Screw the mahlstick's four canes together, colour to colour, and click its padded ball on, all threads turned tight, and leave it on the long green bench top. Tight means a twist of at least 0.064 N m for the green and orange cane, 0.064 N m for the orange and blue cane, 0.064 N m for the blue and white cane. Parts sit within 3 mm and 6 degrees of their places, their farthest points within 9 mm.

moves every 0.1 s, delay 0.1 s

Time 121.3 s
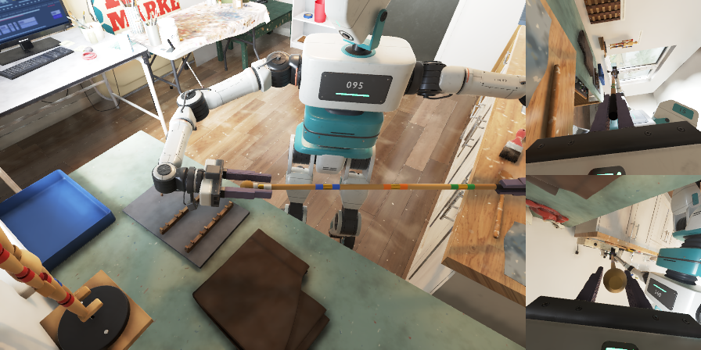C546 R505641376599511501498506600048e442629450 L656646379400497497503400500014e705614445

R527501501e504514501 Le500497499
R524501500e504512500
R520501500e504511500
R516501501e504510499
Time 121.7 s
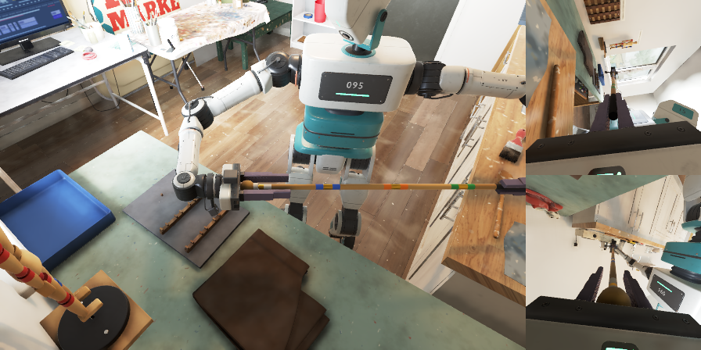C546 R516641376600503502498506600048e444637450 L656646379400497497503400500014e705614445

R517500502e504509500
R517501502e504508499
R516501502e504507498
hold
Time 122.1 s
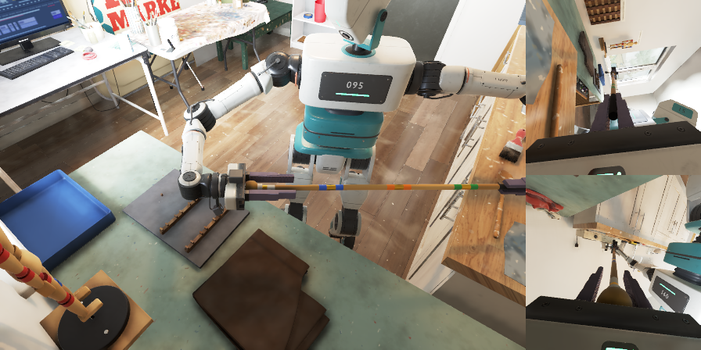C546 R519642376600503501499506600048e446641450 L659646379400497497503400500014e705613444

hold
hold
R517501503
R521501503e504507499
R524501504e506511497
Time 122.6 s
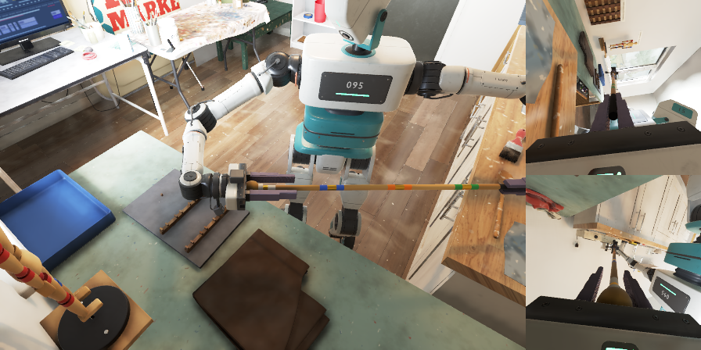C546 R519641376600503501499506600048e446641450 L659646379400497497503400500014e705613444

R525501504e507511497
R525501503e507510496
R523501504e506509496
R522500504e505508497
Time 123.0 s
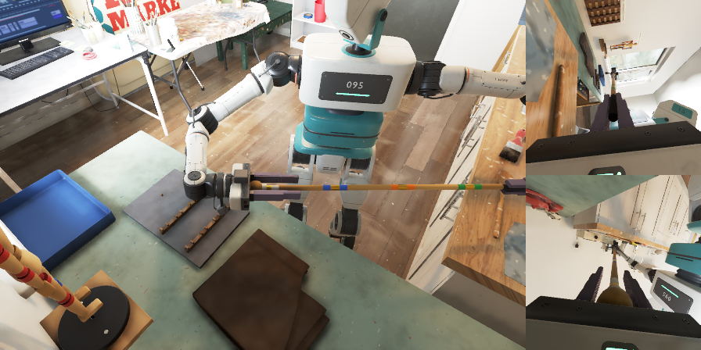C546 R522642376600504500500506600048e447643450 L660646379400497496503400500014e705613444

hold
hold
hold
R515501504500498499512
R508501504
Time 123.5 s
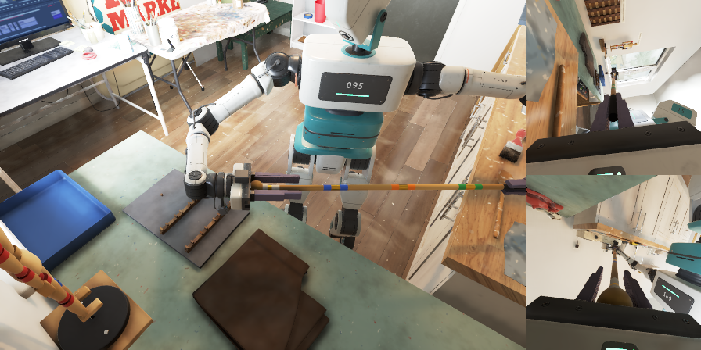C546 R522641376600504500499506600048e447644450 L660646379400497496503400500014e705614444

R496501502500498501500
R488501501500498505500
R491502499500500513500
R498503499499500519500
